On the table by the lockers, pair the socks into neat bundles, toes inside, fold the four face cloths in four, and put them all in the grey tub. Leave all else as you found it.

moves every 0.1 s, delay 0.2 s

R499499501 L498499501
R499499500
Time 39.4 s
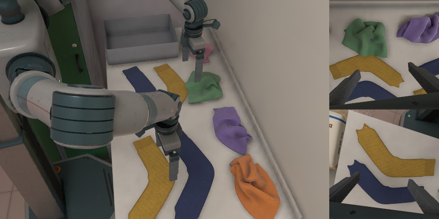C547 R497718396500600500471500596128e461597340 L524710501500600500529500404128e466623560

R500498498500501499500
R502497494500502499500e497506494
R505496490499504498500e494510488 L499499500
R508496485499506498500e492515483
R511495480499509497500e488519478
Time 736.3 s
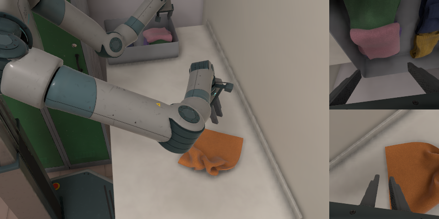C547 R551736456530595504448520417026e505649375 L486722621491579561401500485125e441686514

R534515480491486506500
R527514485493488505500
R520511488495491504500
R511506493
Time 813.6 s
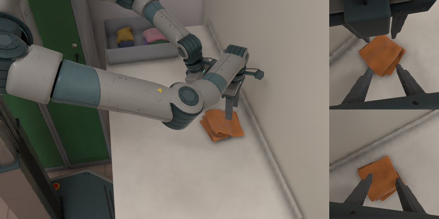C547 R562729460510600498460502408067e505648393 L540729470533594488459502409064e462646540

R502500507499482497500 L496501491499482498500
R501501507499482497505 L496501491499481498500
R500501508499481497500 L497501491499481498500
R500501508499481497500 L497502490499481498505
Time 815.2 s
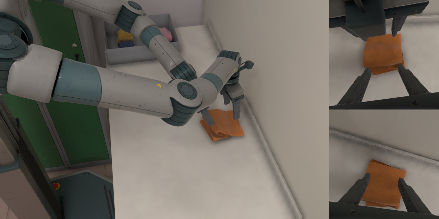C547 R564736468519598506529500404076e504649396 L539736461539591512529500404073e463658520

hold
hold
R499497501500501500496 L496502500500500499497
R499497501500503499490 L493506500500500498489
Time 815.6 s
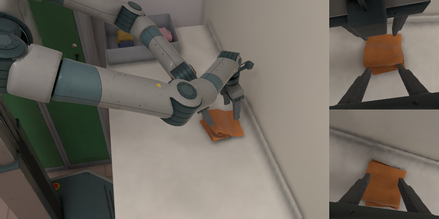C547 R564737468518598505530500405076e504649397 L539736461538591512530500405073e463658519

R500496501500505499500 L490512501500501497500
R501496501500505499494 L489517502501501497492
R502496501501505499500 L490520502501501496500e493511500
R503497501501504499497 L493521501501500496497
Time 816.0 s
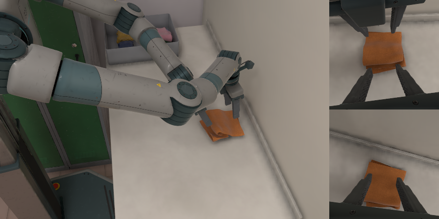C547 R565736468519598505527500404059e504649397 L537739461540591512529500404054e462660520

R504498502 L497522502501500496500
R505498502500501500497 L501523503501500496500
R505498503 L504520504501500497500
R505499502500500500497 L508516505501500497500
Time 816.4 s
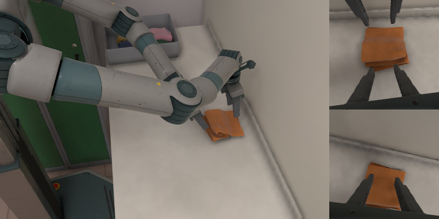C547 R566736469520598505523500403054e504649398 L535747461544589513529500404051e459664520

R505500502 L514509506
R505502502 L518505507
R504502502 L520501507
R503501502 L518500507
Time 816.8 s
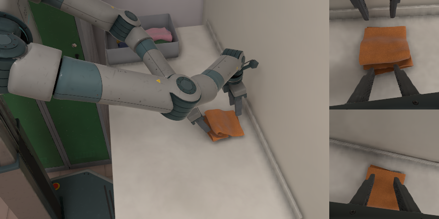C547 R569736470520598505522500403051e504648401 L539752463547587514529500404051e458667518

R502500501 L514499506500500500497
L510499505500500500496e506494494
L506498503500500500490
hold
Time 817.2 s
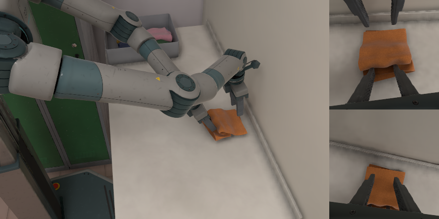C547 R570737470520598505523500403051e503648403 L545753465547587514529500404047e459665515

L500499500500500500510
hold
hold
hold
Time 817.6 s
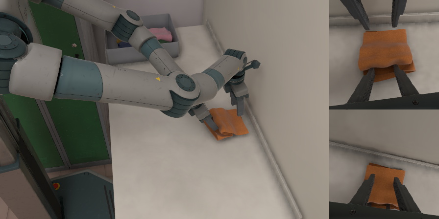C547 R570737470520598505523500403051e504648403 L546753465547587514529500404050e460664514

hold
L499498501501500497500
L500497501502500493500
L501497501504500488500
L502497501505500485500
L502498501505500484500
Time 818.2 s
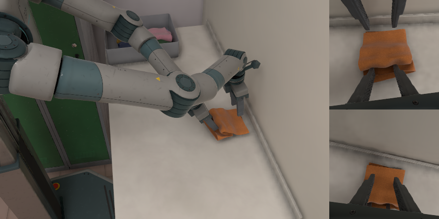C547 R570737470520598505523500403051e503648403 L546752465549586515529500404050e460665515

L502498501505500485500
L501499501504500487500
L501498501503500490500
hold
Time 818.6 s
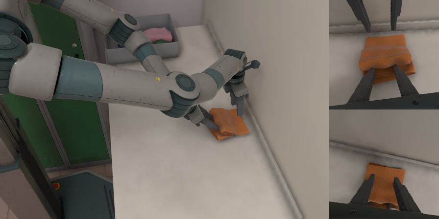C547 R570737470520598505522500403051e503648403 L547752465562576519529500404050e457669515

L500499501
hold
L500499500500500499500
hold
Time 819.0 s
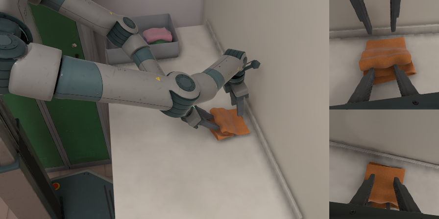C547 R570737470520598505522500403051e503648403 L548752466569570521529500404050e455671515

hold
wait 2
L498500501
hold
hold
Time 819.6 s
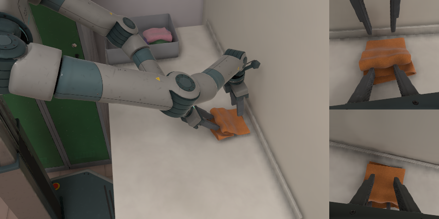C547 R570737470520598505523500403051e503648403 L548752465569569521529499404050e455671514

L499500500
hold
L497500499
L493500499
L488500497
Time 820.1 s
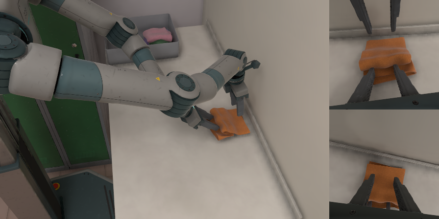C547 R570737470520598505523500403051e503648403 L548752466569569521529499404050e455671514

L482500495
L477500492
L473500491
L471500490
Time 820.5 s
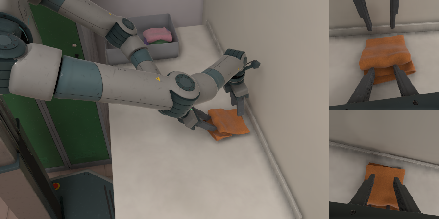C547 R570737470520598505523500403051e503648403 L543753464569569521529499404050e453673516

L470500490
L471501491
L473501492
L479500494
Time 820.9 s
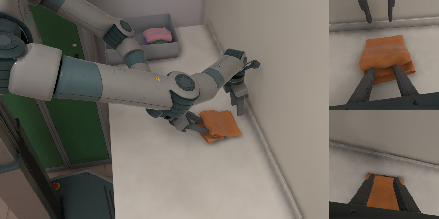C547 R570737470520598505522500403051e503648403 L535753462569569521529499404050e450676517

L487500496
hold
R499499500
hold
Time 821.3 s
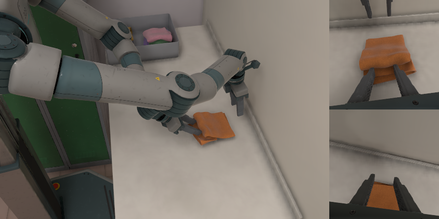C547 R570737470520598505522500403051e503648403 L529753460569569521529499404050e448678518

hold
R491503498499499500503
R482508496499499502510
R474518493499499503500
R470525491499499505500 L498501500
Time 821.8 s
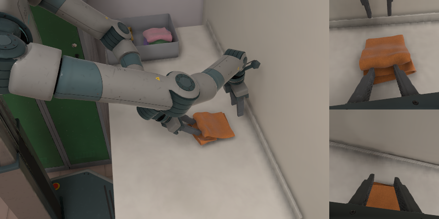C547 R570737470520598505523500403054e503648403 L529753460569569521529499404050e448678518

R472530491498499506500
R476532493498499506500
R483528496499500505500 L499500500
R488522497499500504500
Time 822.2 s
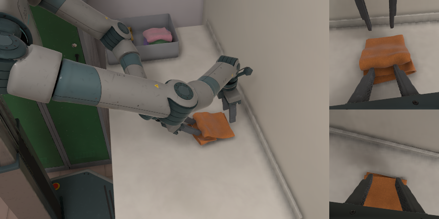C547 R561744468515599504524500403061e502653400 L529753460569569521529499404050e448678518

R494513498 L499501500
hold
L499500500
hold
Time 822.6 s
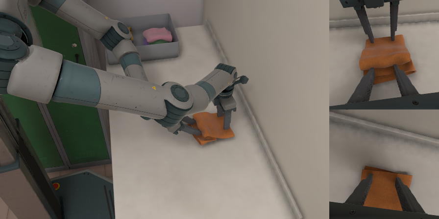C547 R557753467510599503524500403061e499657403 L529753460569569521529499404050e448678518

hold
L499501500
R499500500
R499501500 L499500500
R499503500
R499503500
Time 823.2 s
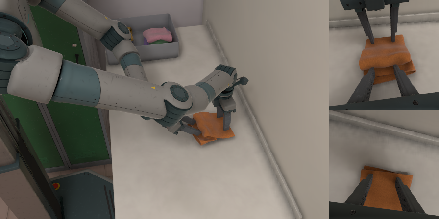C547 R557754467510599502524500403061e499657403 L529753460569569521529499404050e447679518

R499503500
L499501500
hold
hold
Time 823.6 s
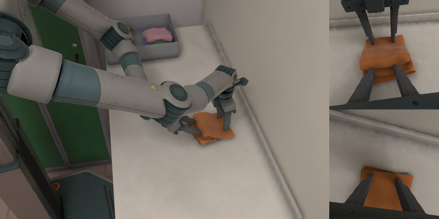C547 R557755467510599502524500403061e498657404 L529753460569569521529499404050e447679518

L499500500
hold
L499501500
L498501500
R499502500 L494501498500500502500
L488500496499500504500
R498501499 L480501494498500507500
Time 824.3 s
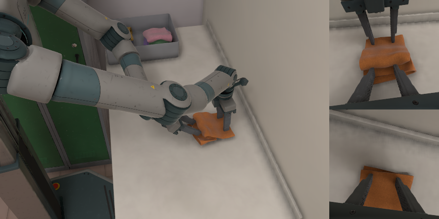C547 R557755467510599502524500403061e498658405 L529753460569569521529500404050e447679518

L474501492497500509500
L471500491497500510500
L469500490497500511500
L469499490496500512500
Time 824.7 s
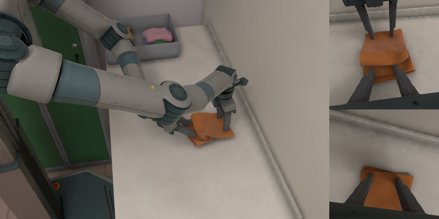C547 R557755467510599502524500403061e498658404 L522753458563575519529500404050e446680520

R499502499 L470498490496500513500
L473498491496500512500
L476498492497500511500
R498501499 L481498494497500509500
